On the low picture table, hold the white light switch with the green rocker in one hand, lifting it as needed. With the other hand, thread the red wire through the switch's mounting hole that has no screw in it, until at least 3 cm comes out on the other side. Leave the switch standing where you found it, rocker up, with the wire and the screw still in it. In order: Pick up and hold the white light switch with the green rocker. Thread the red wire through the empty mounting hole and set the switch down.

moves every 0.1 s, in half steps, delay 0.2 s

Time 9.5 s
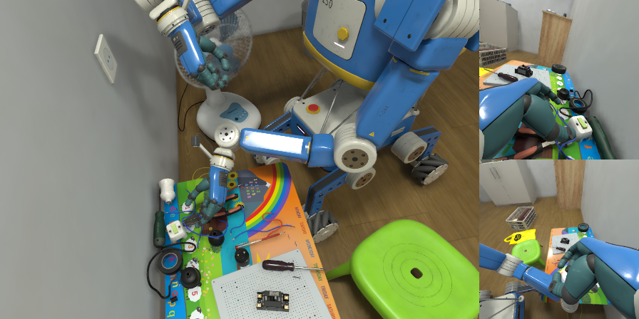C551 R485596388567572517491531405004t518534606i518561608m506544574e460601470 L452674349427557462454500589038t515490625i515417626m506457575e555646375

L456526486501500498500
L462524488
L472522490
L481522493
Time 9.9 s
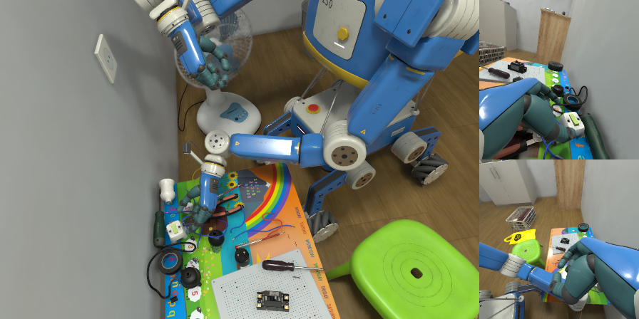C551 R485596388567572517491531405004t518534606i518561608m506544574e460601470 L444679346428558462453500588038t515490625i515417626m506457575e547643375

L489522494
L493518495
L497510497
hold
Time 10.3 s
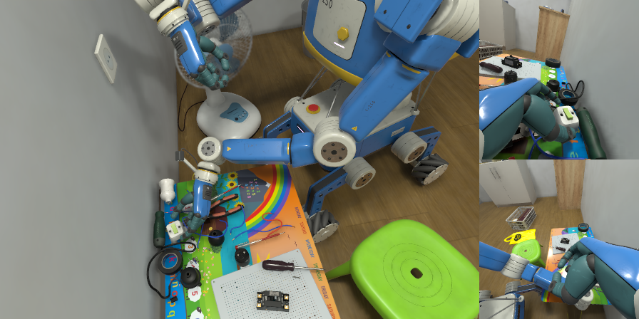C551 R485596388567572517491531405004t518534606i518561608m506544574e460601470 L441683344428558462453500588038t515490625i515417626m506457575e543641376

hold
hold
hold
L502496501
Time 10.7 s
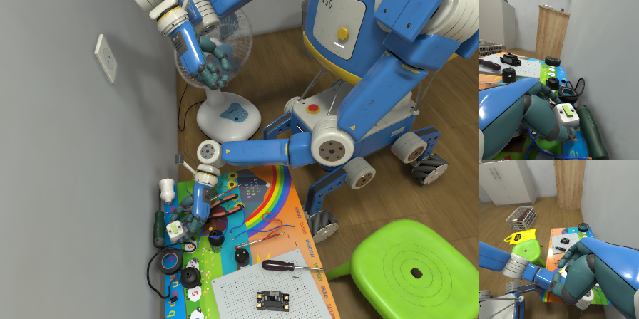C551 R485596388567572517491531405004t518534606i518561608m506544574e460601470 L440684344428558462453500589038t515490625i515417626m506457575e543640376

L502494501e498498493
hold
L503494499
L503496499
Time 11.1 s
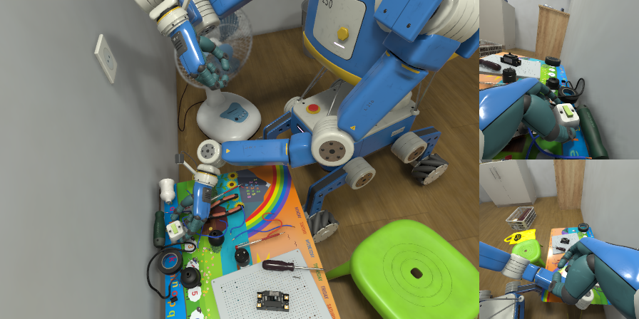C551 R485596388567572517491531405004t518534606i518561608m506544574e460601470 L440684344428558462454500589038t515490625i515417626m506457575e543640375

hold
hold
Lt500495500i500505500
hold
hold
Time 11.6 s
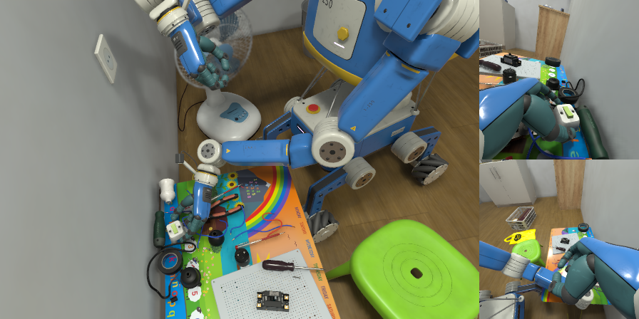C551 R485596388567572517491531405004t518534606i518561608m506544574e460601470 L440684344428558462453500589038t515490625i515417626m506457575e543640375

Lt500496500i500505500
Li500505500
Lt500496500i500505500
Lt501500500i500502500
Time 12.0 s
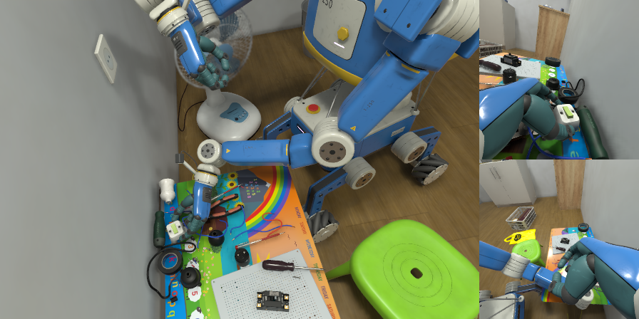C551 R485596388567572517491531405004t518534606i518561608m506544574e460601470 L440684344428558462453500589029t515484625i515423626m506457575e543640375

Lt501491498i501509498m500500499
Lt501481496i502519495m500500497
Lt502473494i503526493
Lm500500497
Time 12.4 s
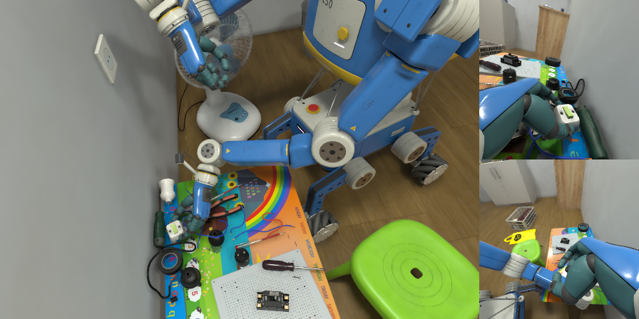C551 R485596388567572517491531405004t518534606i518561608m506544574e460601470 L440684344428558462453500589026t515483624i515426625m506457574e543640375

Lt502474494i503525493m500500497
Lm500500497
Lm500500497
hold
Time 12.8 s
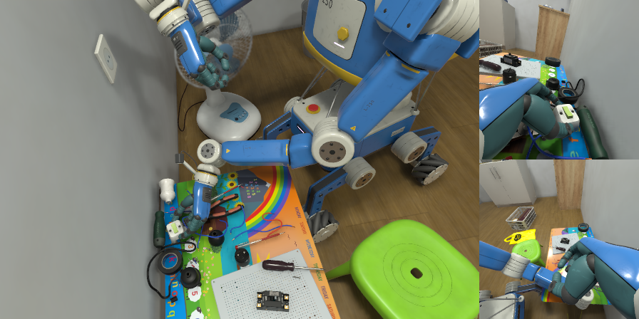C551 R485596388567572517491531405004t518534606i518561608m506544574e460601470 L440684344428558462453500589024t515482624i515428625m506457569e543640375

L502496501m500500497
L502486501
L503474499t501474493m500500497
L503454499
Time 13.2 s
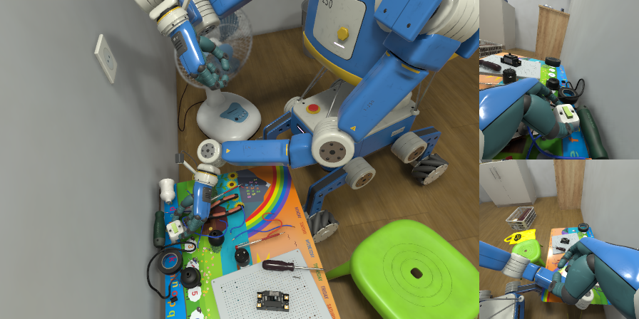C551 R485596388567572517491531405004t518534606i518561608m506544574e460601470 L441684344428558462453500589024t515482624i515428625m506457566e543640375

L506440500500502500500
L521432501500506500500m500499498
L539434499500512500500
L559436496500520500500e583528458
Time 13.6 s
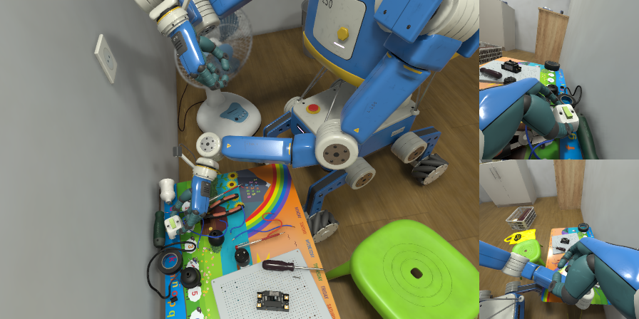C551 R485596388567572517491531405004t518534606i518561608m506544574e460601470 L442674344427558463455500589024t514481624i515427625m506456564e547642373

R503498499 L575434493499528502500e602522435
R504506495499498504500 L584442486499534502500e613514422
R507518488496494505500 L583450477499536502500e618502421
R511540474492488510500 L574462467501538503500e616490425
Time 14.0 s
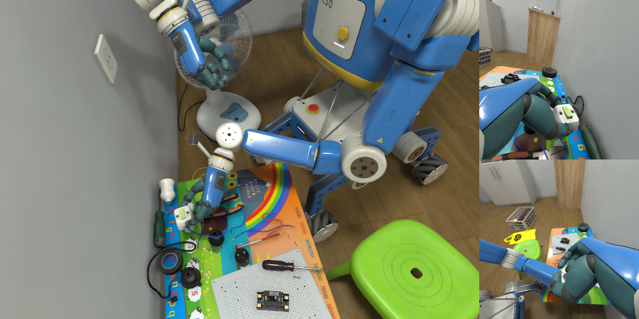C551 R485597387566573517491531405004t518534606i518561608m506544574e460602470 L455662343422558476470500595025t514481624i515427625m506456563e565646362

R514558462488482515500 L569468457501538504500e615476423
R518576451486478521500 L566474452500540506500e617462419
R520586445486476522500 L566474452500540506500e615446418
R523592442483474524500 L566474452501540504500e612430419
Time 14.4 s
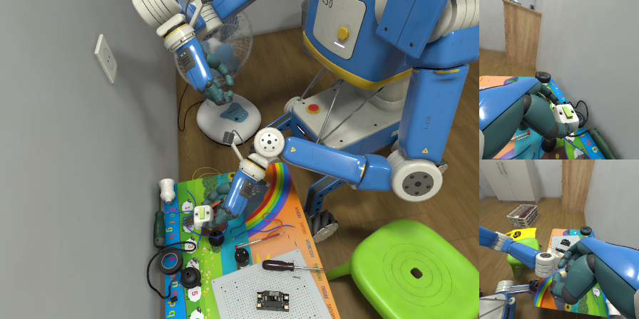C551 R487607381558579519499524403004t518534606i518561608m506544574e462605467 L468656337417556497495499600025t514481624i515427625m506456563e587643348

R522592444483474524500 L565474451502538505500e604416423
R522592444480474525500 L565476451502540505500e599402425
R522592444480474525500 L565476451502540505500t503481496i502519495m500499500e591390431
R522592444481474523500 L564474453501540504500t502489498i501511498e577380439
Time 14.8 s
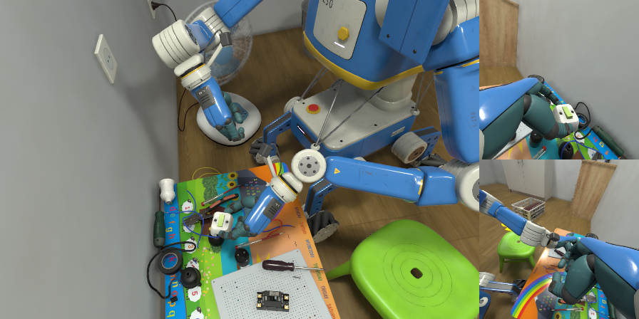C551 R491626370541589519513515402004t518534606i518561608m506544574e467610461 L481652328418553519522498598025t514481624i515427625m506456563e608627333

R522592446483474524500 L562474452501538504500e564376447
R522592446483474524500 L562474452501538504500
R522592446482474525500 L562474452502540505500
R520592445480474525500 L562474452502540505500
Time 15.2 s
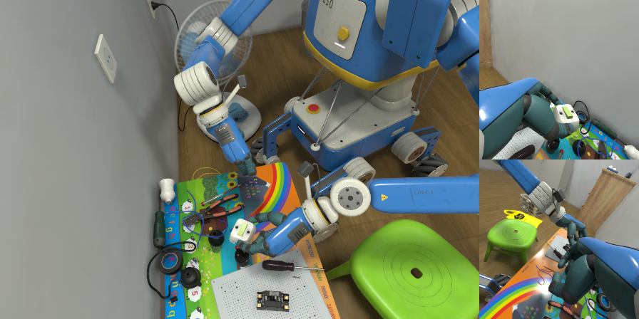C551 R494645359524596514529507405004t518534606i518561608m506544574e473615454 L493648320424551540546498589026t515482624i515427625m506455563e622604322

R522590446481474523500 L559474453502540505500
R520584452484476522500 L555476458501536504500
R518574457486480521500 L549478465501532504500
R511552470488486515500 L537484475501524504500
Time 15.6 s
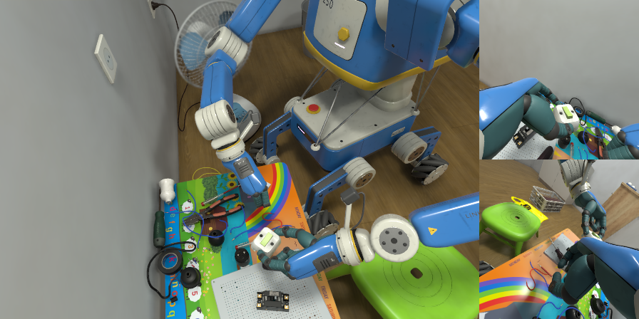C551 R498663348507600506545502411004t518534606i518561608m506544574e480618447 L505643311435548559567499574026t515482624i515427625m506455563e624583317

R509532480492490510500 L524486485501516503500
R503514491 L513490494
hold
hold
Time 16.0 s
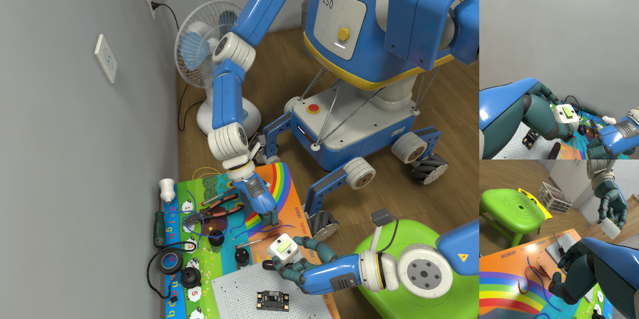C551 R499671343500600501551501414004t518534606i518561608m506544574e484619444 L511641308442547567575500566026t515482624i515427625m506455563e623578316

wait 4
L499498504
hold
hold
L501496503
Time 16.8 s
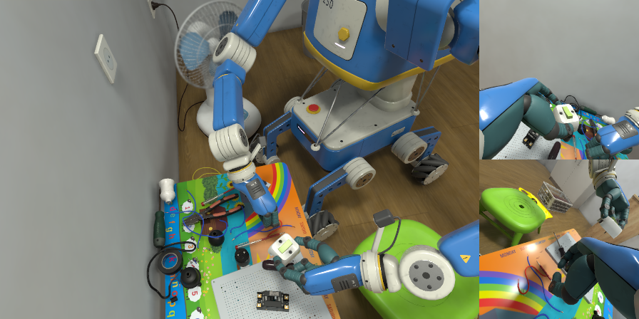C551 R499671343500600501551501414004t518534606i518561608m506544574e484619444 L511641308442547567575500566026t515482624i515427625m506455563e623578316

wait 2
R502498501498504499500
R503500503498508499500
R507504505500516500500
R508508507500522500500
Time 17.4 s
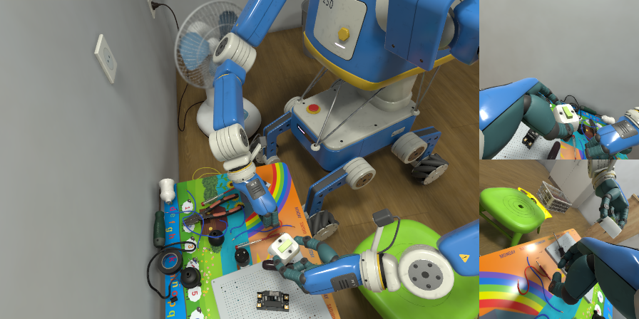C551 R499672343500600500549500413004t518534606i518561608m506544574e484620444 L511641308442547567575500566026t515482624i515427625m506455563e623578316

R508510507500526500500
R507510509500528500500
R510510508500530500500
R510510508498530499500
